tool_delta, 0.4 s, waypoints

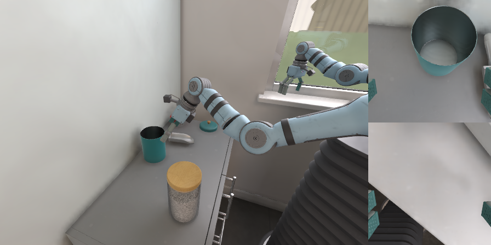R 606 325 900, 0 100 0, 91 0 41, 120. L -61 374 558, -50 86 13, 25 0 97, 120. Camera 542, 0 51 86, 100 -1 0

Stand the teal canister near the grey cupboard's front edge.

R508501503502508499501 L511503497498506502500
